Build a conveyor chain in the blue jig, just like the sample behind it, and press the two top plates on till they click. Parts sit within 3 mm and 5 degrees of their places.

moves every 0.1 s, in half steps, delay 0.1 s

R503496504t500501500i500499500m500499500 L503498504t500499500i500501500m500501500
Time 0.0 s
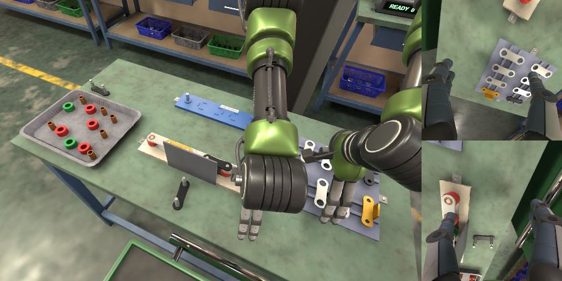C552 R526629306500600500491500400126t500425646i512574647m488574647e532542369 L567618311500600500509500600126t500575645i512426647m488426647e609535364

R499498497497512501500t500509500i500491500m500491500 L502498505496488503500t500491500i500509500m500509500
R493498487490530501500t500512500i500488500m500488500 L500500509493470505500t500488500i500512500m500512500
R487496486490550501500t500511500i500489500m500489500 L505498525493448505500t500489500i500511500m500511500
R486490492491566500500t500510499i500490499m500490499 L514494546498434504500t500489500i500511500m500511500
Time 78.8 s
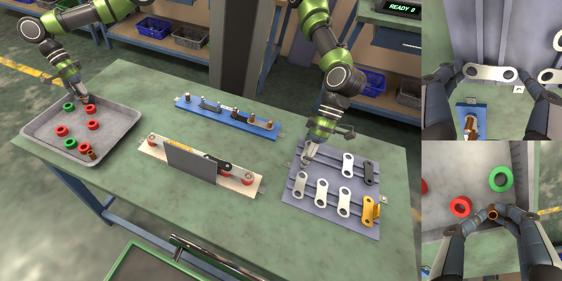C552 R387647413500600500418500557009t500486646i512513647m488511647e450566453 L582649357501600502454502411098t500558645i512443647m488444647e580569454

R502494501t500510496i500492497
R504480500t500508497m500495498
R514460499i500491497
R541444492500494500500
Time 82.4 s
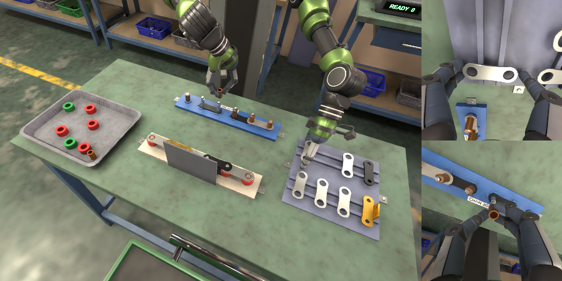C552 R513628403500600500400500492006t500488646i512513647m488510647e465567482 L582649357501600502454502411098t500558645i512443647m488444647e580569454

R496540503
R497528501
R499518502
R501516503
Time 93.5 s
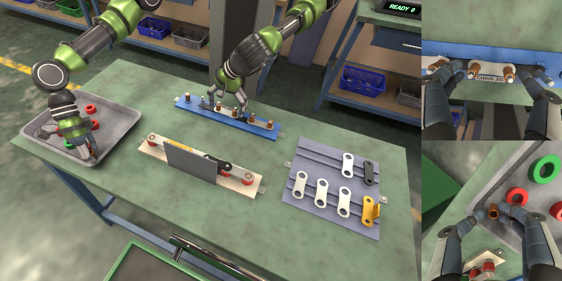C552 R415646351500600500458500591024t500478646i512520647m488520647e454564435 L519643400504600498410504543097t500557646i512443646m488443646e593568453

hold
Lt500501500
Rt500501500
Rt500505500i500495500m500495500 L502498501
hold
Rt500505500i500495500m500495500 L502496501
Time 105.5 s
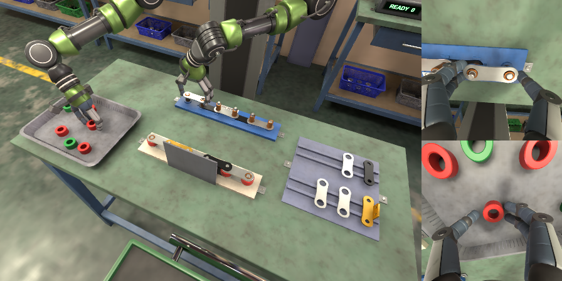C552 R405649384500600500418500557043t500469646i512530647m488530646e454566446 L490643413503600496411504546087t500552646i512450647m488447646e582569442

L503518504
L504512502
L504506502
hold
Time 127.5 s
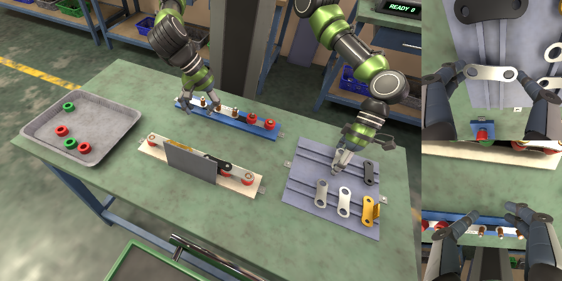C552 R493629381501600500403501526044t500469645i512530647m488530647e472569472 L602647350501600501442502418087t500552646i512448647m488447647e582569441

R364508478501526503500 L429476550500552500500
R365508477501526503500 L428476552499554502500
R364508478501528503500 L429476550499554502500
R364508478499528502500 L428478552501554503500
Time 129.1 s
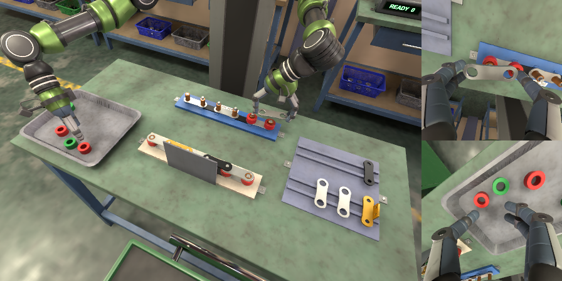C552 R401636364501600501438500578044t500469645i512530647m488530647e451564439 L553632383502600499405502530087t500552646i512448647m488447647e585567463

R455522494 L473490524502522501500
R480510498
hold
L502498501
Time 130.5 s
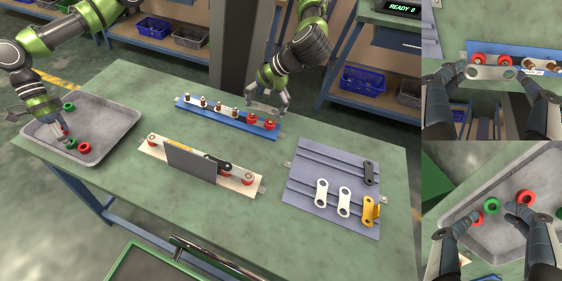C552 R393640363500600500442500581044t500469645i512530647m488530647e444561434 L548630386501600500409501542087t500552646i512448647m488447647e588567462

R508540502500502500500 L501548503500504500500
R508550502 L501556503
R504542502 L502544501
R502526501 L503528504497502501500
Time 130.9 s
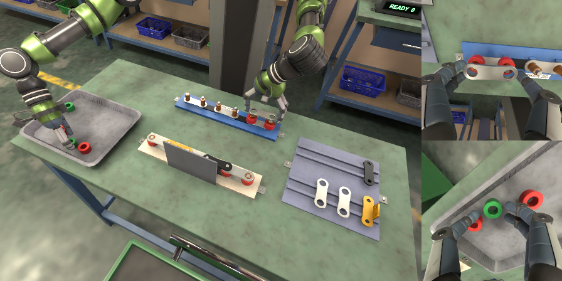C552 R394646363500600500443500582044t500469645i512530647m488530647e443560433 L548637386502600500410501543087t500552646i512448647m488447647e587567461

L503518504
L503514504
L502512501500500500500
hold
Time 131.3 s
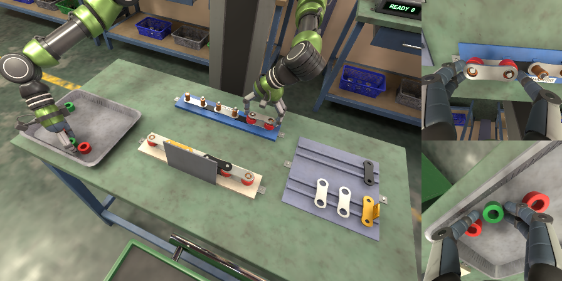C552 R394649363500600500443500582044t500469645i512530647m488530647e442559432 L548641387501600499410502544087t500552646i512448647m488447647e587567461

hold
hold
hold
Rt500508500i500491500m500491500 Lt500495500i500504500m500504500
Rt500502499i500497499m500498499 Lt500499500i500500501m500500501
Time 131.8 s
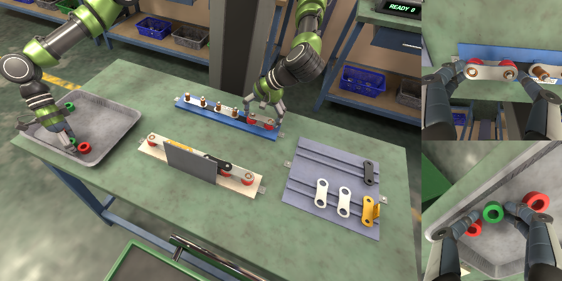C552 R394649363500600500443500582044t500469645i512530647m488530647e442559432 L548642386501600499410502544087t500552645i512448647m488447647e587568460

Rt500506499i500495499m500495499 L501498503t500501500i500499500m500498500
Rt500505500i500494500m500495500 L502494501t500503500i500497500m500497500
Rt500504500i500495500m500496500 L504480497t500504500i500497500m500497500
Rt500503500i500495500m500496500 L507468490500496500500t500504500i500497500m500497500
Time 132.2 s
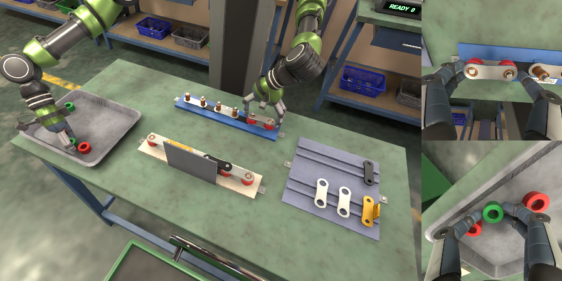C552 R394649363500600500443500582032t500475645i512525646m488524646e442559432 L548641387502600499410502544091t500554645i512446647m488445647e587568460

Rt500501500i500499500m500499500 L517464473500482500500t500503500m500499500
Rt500505499i500496499m500497499 L528468454500466500500t500502500
Rt500509497i500494498m500494498 L535478435500452500500
R504494502i500493498 L541488424500446500500
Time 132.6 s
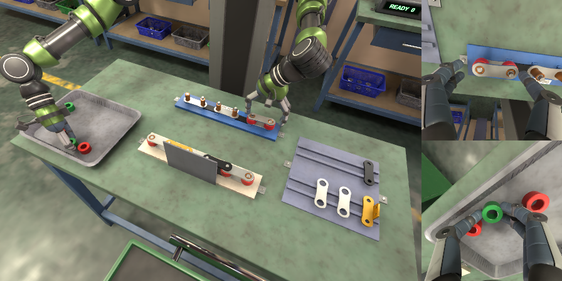C552 R394649363500600500443500582029t500476645i512523647m488522647e442559432 L550636383502600499407502536097t500557645i512443647m488443647e586568460

R508476502500498500500t500510497i500492497m500493498 L542498423500442500500
R521456507500496500500 L545502422498442499500
R551440514500488500500 L544506424498442499500
R585438523500480500500t500508498 L544506424498444499500
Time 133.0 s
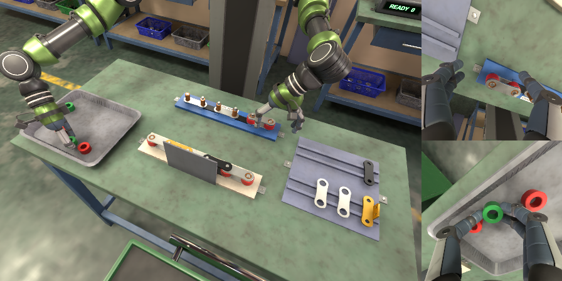C552 R395646363500600500442500581027t500478645i512522646m488522646e444560434 L557635369501600500400501503097t500558645i512443647m488443647e583569454

R612450529500474500500 L544508424498444499500
R628464533500472500500 L543508421498444499500
R634476534501470498500 L543508421498444499500
R636484535501470498500 L542508423498442499500
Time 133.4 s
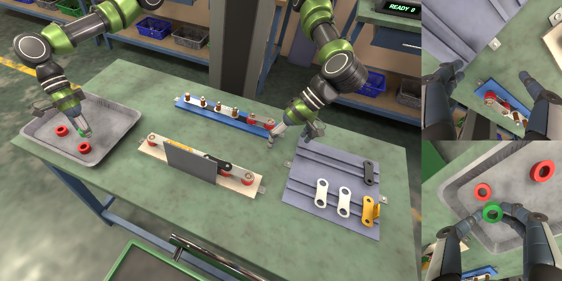C552 R411637368499600500432500573027t500478645i512522646m488522646e457566444 L564637356502600501405502470097t500558645i512443647m488443647e582569446

R634486534501470498500 L542508423498442499500
R636488535499470497500 L542508423497442501500
R636488535499470497500 L542506423498444499500
R636488535498470499500 L541506424498444499500
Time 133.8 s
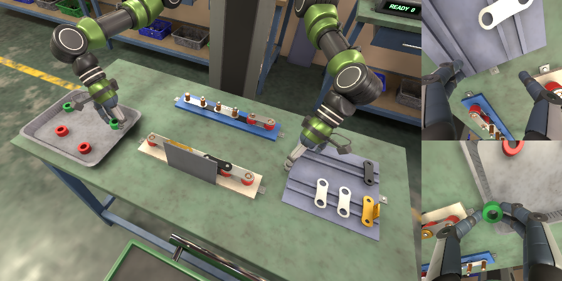C552 R434634373500600500420499560027t500477645i512522646m488522646e469569455 L572638342502600501421502439097t500558645i512443647m488443647e582569438

R634488534500470500500 L539506423498444499500
R633488536501470498500 L538508425498446499500
R633488536501470498500 L534506434498452499500
R633488536499470497500 L529504447498462499500
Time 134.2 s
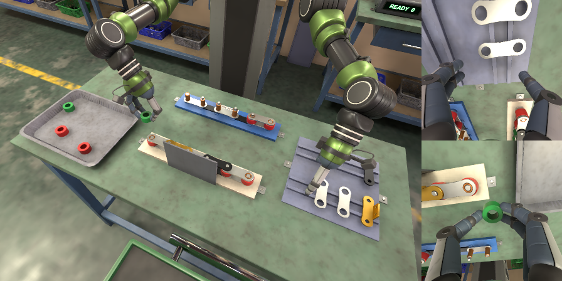C552 R458632379499600500410499544027t500477645i512522646m488522646e475569467 L579640329501600502445502416097t500558645i512443647m488443647e583568428

R634486534499470497500 L517502468498476499500
R634486534499470497500
R633488536501470498500
R633488536501470498500
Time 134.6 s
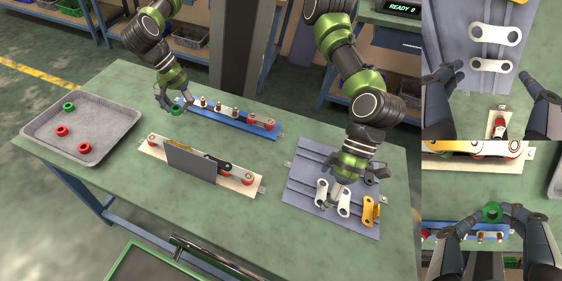C552 R483630386499600500403499525027t500477645i512522646m488522646e474568477 L583641321501600501461502408097t500558645i512443647m488443647e583567422

R634488534501470498500 L501498503500500500500
R633488531499470497500
R632488533499470497500
R630488532499470497500
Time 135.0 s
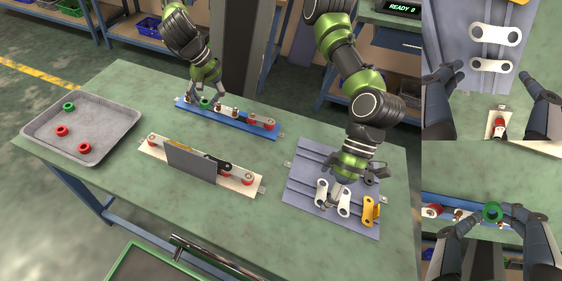C552 R503628391499600500400499510027t500477645i512522646m488522646e470568478 L583641321501600501461502408097t500558645i512443647m488443647e583567422

R616488529499474497500 L499498502
R594490524501480498500
R558494515501488498500
hold
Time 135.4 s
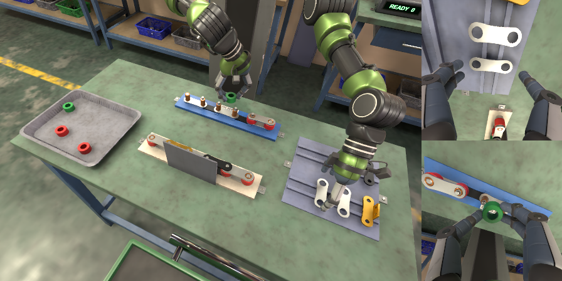C552 R524626397499600500400499493027t500477645i512522646m488522646e468569473 L583641321501600501461502408097t500558645i512443647m488443647e583567421

R508500502
hold
hold
hold
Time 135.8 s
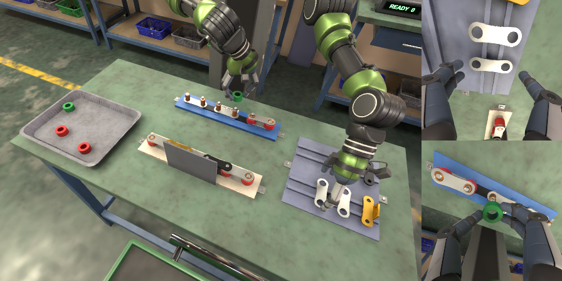C552 R527626397500600500400500491027t500477645i512522646m488522646e468569471 L583641321501600501461502408097t500558645i512443647m488443647e583567422

hold
hold
R497500501
L498498504
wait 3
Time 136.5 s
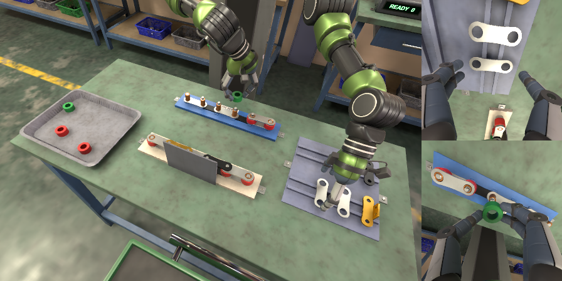C552 R527626397500600500400500491027t500477645i512522646m488522646e468569471 L582641322501600501461502408097t500558645i512443647m488443647e583567422

R499528502 L500520500
R500556500 L500540500
R500564500 L500548500499502502500
R500548500 L501542503
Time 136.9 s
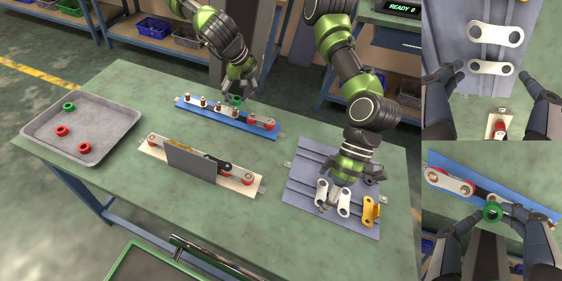C552 R527632397500600500400500491027t500477645i512522646m488522646e468569471 L582645321501600502461502408097t500558645i512443647m488443647e583567421

R499528502 L501526503
R499518502 L499510502500500500500
R499514502 L499500502
R499514502
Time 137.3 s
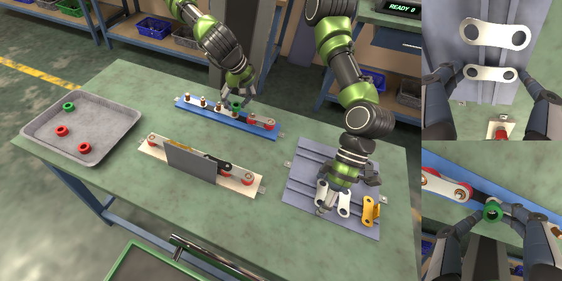C552 R527638397500600500400500491027t500477645i512522646m488522646e468569470 L583649321500600501460501408097t500558645i512443647m488443647e583567419

R499516502
R499520502
R499524502
R499524502
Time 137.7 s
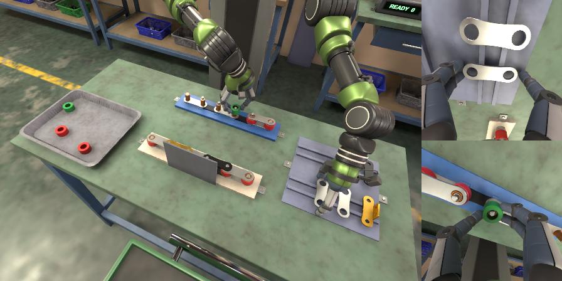C552 R527641397500600500400500491027t500477645i512522646m488522646e469569470 L583649321501600502460502408097t500558645i512443647m488443647e583567419

R499520502
R501512503
R501506503
hold
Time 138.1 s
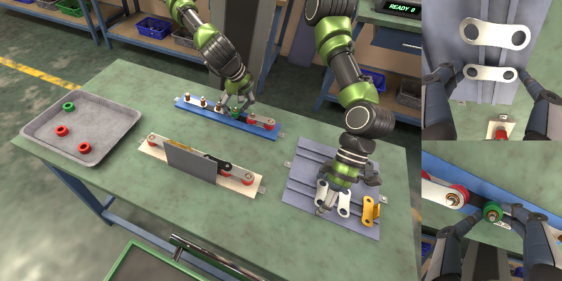C552 R527644397500600500400500491027t500477645i512522646m488522646e469569469 L583649321501600502460502408097t500558645i512443647m488443647e583567419

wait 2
R499498502t500505499i500496499m500496499
Rt500499500i500499500m500499500
R499496502t500498500i500502500m500502500
R499492502t500497500i500503500m500503500
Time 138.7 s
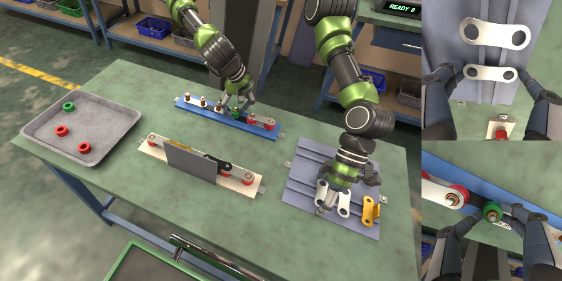C552 R527644397500600500400500491028t500477645i512522646m488522646e469569469 L583649321501600502460502408097t500558645i512443647m488443647e583567419

R496478503t500497500i500504500m500504500
R492462502500502500500t500495500i500506500m500506500
R470448500500512500500
R444442499500524500500t500496500m500504500
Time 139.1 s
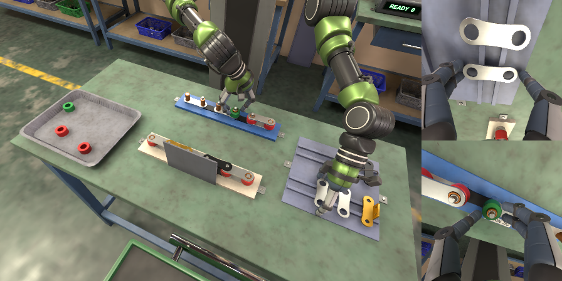C552 R527641397500600500400500491036t500473645i512526646m488526646e469569470 L583649321501600502460502408097t500558645i512443647m488443647e583567419

R415452497500534500500
R396470498500540500500
R387488498500544500500
R386498497499546502500
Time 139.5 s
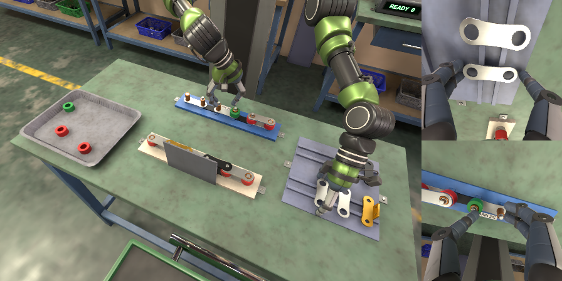C552 R514633396501600500400501509043t500469645i512530646m488529646e467568478 L583649321501600502460502408097t500558645i512443647m488443647e583567419

R384502496499546502500
R385504494499546502500
R384506496499546502500
R384506496499546502500
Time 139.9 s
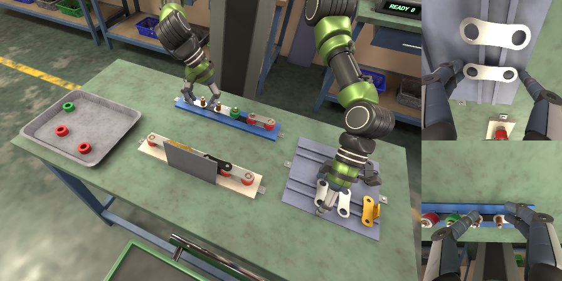C552 R494633395501600500406501535043t500469645i512530646m488529646e471566486 L582649321501600502460502408097t500558645i512443647m488443647e583567419

R385508499499546502500
R384508500501546503500
R383508502501546503500
R383506502501546503500
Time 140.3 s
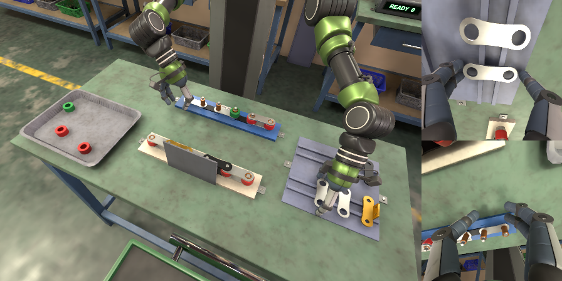C552 R475634394502600500419501559043t500469645i512530646m488529646e479566488 L582649321501600502460502408097t500558645i512443647m488443647e583567419

R382506504499546502500
R383506505499544502500
R383508509501544503500
R383506509501546503500
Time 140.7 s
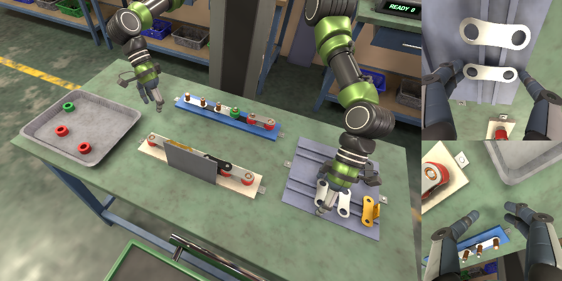C552 R455635394502600500438501579043t500469645i512530646m488529646e485566483 L582649321501600502460502408097t500558645i512443647m488443647e583567419

R382506511501546503500
R384506512501546503500
R385506515501546503500
R384506517501546503500
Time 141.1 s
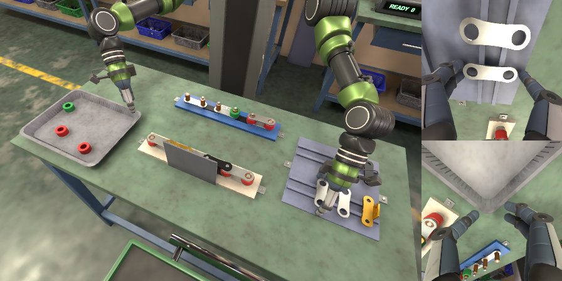C552 R435636396501600500462501592043t500469645i512530646m488529646e485568475 L582649321501600502460502408097t500558645i512443647m488443647e583567419

R385506519499546502500
R386506522499544502500
R386506522501544503500
R387506523502544501500
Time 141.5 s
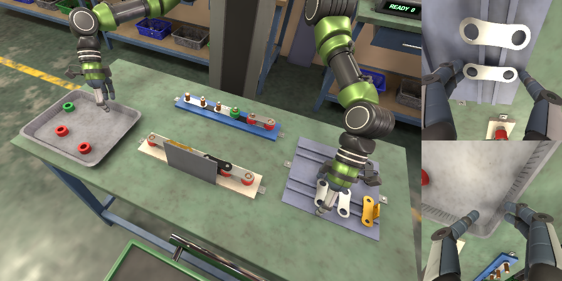C552 R415637398501600499488501599043t500469645i512530646m488529646e481569467 L582649321501600502460502408097t500558645i512443647m488443647e583567419

R387504523502546501500
R387504523500546500500
R387504523501546503500
R391504520501544503500
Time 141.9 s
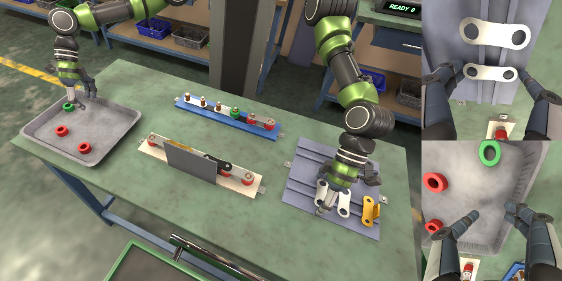C552 R395639402501600500515500599043t500469645i512530646m488529646e472569461 L582649321501600502460502408097t500558645i512443647m488443647e583567419

R405504519501538503500
R423502515499530502500
R453500511499520502500
hold
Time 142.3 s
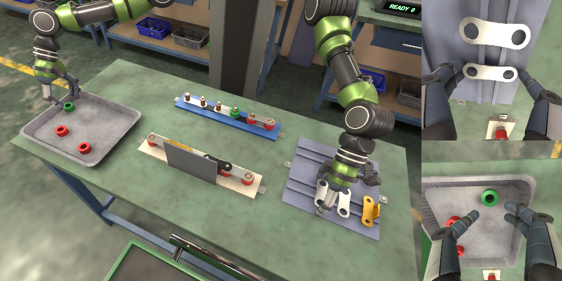C552 R377640405500600500540500592043t500469645i512530646m488529646e461569456 L582649321501600502460502408097t500558645i512443647m488443647e583567419

hold
hold
hold
hold
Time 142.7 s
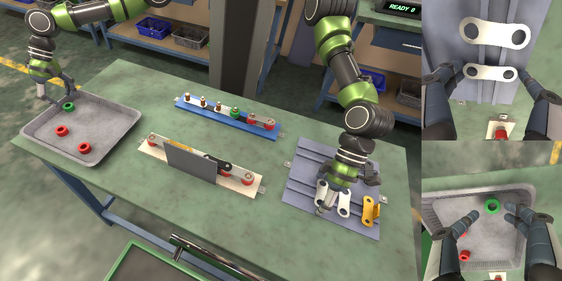C552 R375640405500600499542501591043t500469645i512530646m488529646e460568456 L582649321501600502460502408097t500558645i512443647m488443647e583567419

hold
hold
R504498502
hold
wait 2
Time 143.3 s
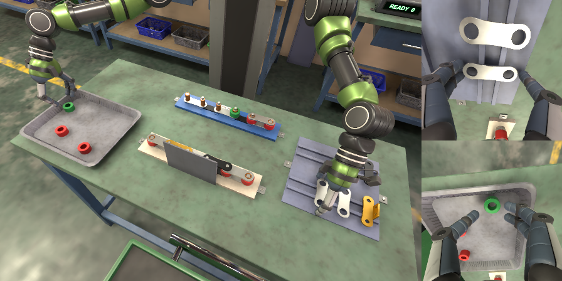C552 R375640405500600500542501591043t500469645i512530646m488529646e461569456 L582649321501600502460502408097t500558645i512443647m488443647e583567419

R502522501501500498500
R501544498
R501552498
R501544498
R502526501
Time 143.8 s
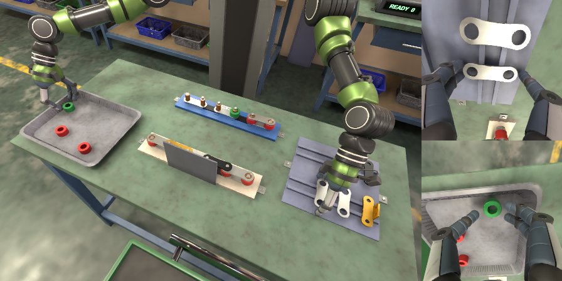C552 R375645405500600500542500591043t500469645i512530646m488529646e459568455 L582649321501600502460502408097t500558645i512443647m488443647e583567419

hold
hold
hold
Rt500508500i500492500m500492500
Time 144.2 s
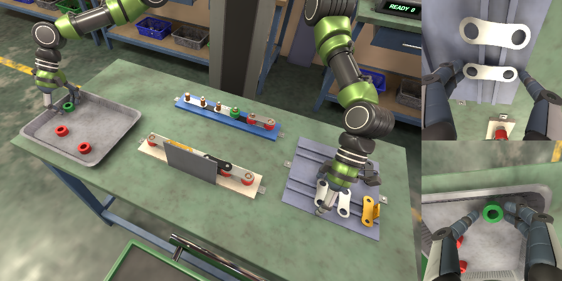C552 R375649405500600500542500591043t500469645i512530646m488529646e458568455 L582649321501600502460502408097t500558645i512443647m488443647e583567419

Rt500501500i500499500m500499500
Rt500504499i500496499m500496499
Rt500504500i500495500m500495500
Rt500504500i500496500m500496500
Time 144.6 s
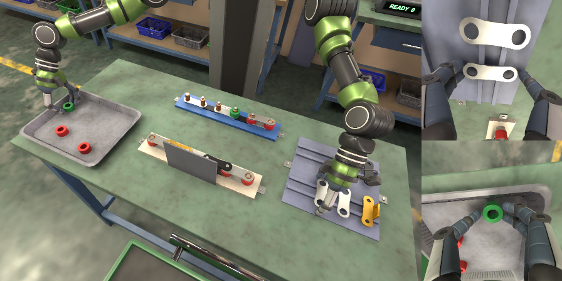C552 R375649405500600500542500591036t500473645i512526646m488526646e458568455 L582649321501600502460502408097t500558645i512443647m488443647e583567419

Rt500503501i500496501m500496501
Rt500499500i500499500m500496500
Rt500503499i500498499m500498499
Rt500507498i500495499m500496499
Rt500510497i500494498m500495498
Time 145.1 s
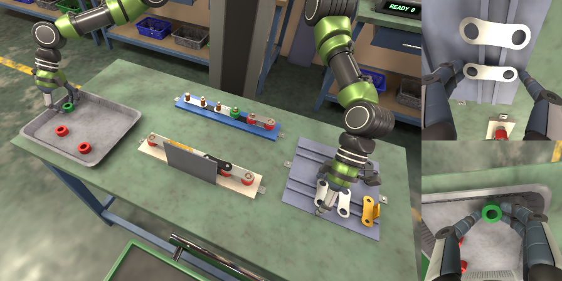C552 R375649405500600500542500591030t500475645i512523647m488522647e458568455 L582649321501600502460502408097t500558645i512443647m488443647e583567419

R504488500m500494498
R512470500500498500500t500509498i500493498m500493498
R531452494500492500500i500492498
R562444486502482501500
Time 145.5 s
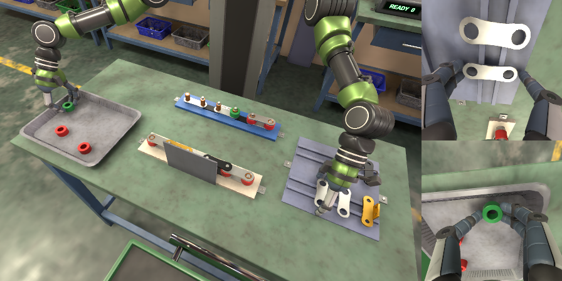C552 R376647404500600500542500591027t500477645i512522646m488522646e459568455 L582649321501600502460502408097t500558645i512443647m488443647e583567419

R592446477500474500500
R613458473500470500500
R621470470500468500500
R625482468500468500500
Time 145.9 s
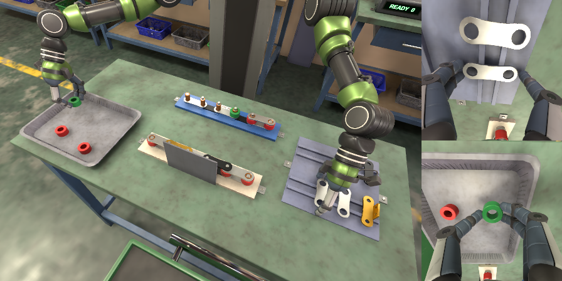C552 R389638401500600500530500595027t500477645i512522646m488522646e469569459 L582649321501600502460502408097t500558645i512443647m488443647e583567419

R626486469498468499500
R626488469499468497500
R627488471499468497500
R628488474498468499500
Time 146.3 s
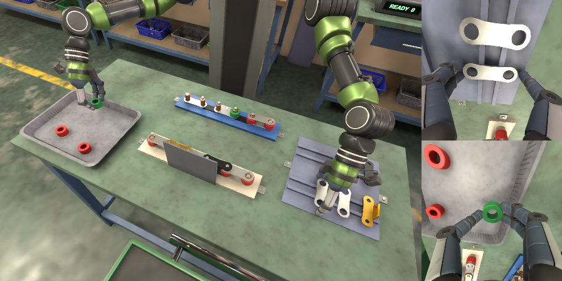C552 R411635396499600501511500599027t500477645i512522646m488522646e480569467 L582649321501600502460502408097t500558645i512443647m488443647e583567419

R629488481498468499500
R628488486498468499500
R628488490501468498500
R630488495499468497500
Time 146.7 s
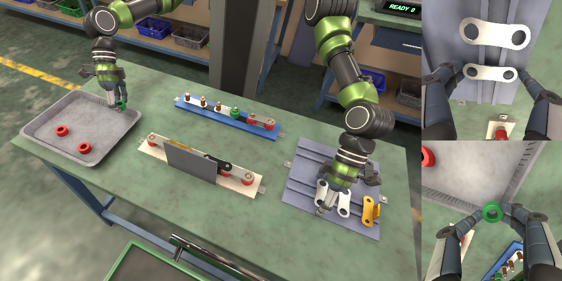C552 R433633392499600500492500600027t500477645i512522646m488522646e485568477 L582649321501600502460502408097t500558645i512443647m488443647e583567419

R630488500498466499500
R630488507498466499500
R629488513498468499500
R629488518499468497500
